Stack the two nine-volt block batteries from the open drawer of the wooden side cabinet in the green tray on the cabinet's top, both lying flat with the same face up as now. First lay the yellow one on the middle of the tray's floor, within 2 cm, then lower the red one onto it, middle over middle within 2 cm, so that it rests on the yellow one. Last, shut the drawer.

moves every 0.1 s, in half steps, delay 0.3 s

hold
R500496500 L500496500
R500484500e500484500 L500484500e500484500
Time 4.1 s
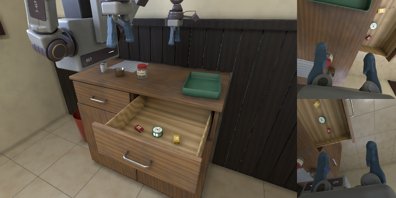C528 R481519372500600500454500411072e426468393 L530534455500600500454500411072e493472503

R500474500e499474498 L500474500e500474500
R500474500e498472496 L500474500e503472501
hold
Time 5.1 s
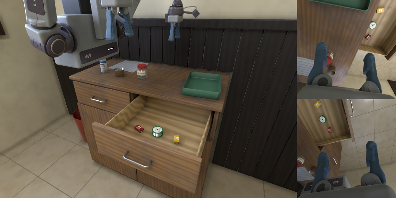C528 R481515372500600500454500411072e426464393 L530530455500600500454500411072e493468503

B518492469
B527487453
B534483441
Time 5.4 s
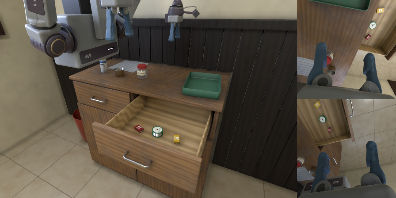C528 R481515372500600500454500411072e426464392 L530531455500600500454500411072e493468502

B537480435
B537481436
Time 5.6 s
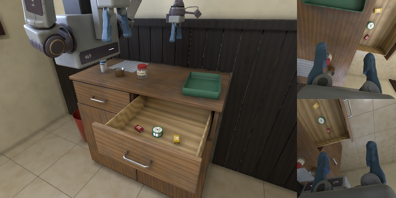C528 R479515369500600500452500412072e425464390 L531531451500600500452500412072e497468497

B533483443
B526487456
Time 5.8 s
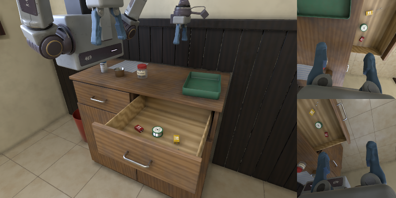C528 R475515356500600500443500418072e423464383 L534530432500600500443500418072e504468484

B516492472
hold
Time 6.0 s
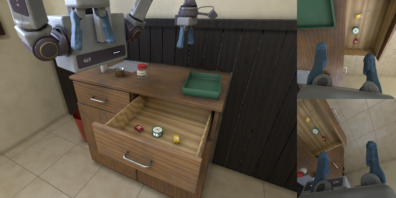C528 R470515347500600500437500422072e420464376 L535530418500600500437500422072e510468469

hold
hold
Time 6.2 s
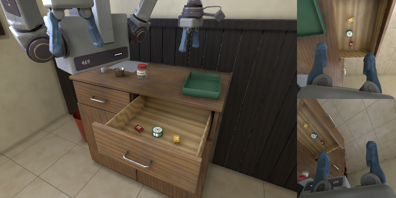C528 R464515335500600500430500428072e418464371 L535530400500600500430500428072e514468457

hold
hold
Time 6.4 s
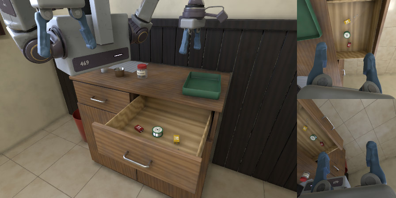C528 R462515333500600500429500430072e417464370 L535530396500600500429500430072e515468453

hold
hold
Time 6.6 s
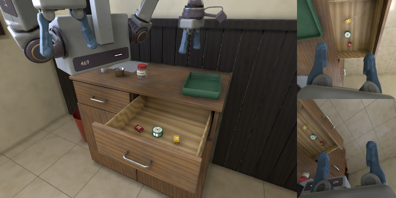C528 R463515334500600500429500430072e417464371 L535531398500600500429500430072e515468454

L497528497501510499500
L494560494503522500493
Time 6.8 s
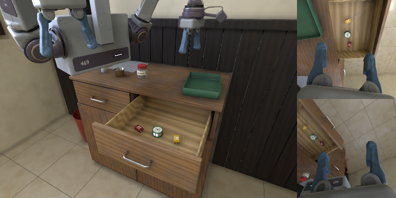C528 R463515334500600500429500430072e417464371 L535530398500600500429500430072e515468454

L491600492506534500500
L491622489507542501489
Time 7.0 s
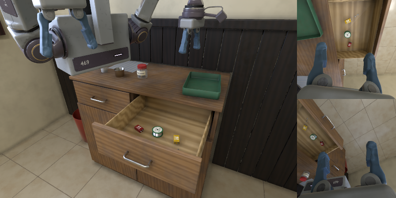C528 R463515334500600500429500430072e417464371 L535530398500600500429500430072e515468454

L490636487507548501500
L487642487507550501494
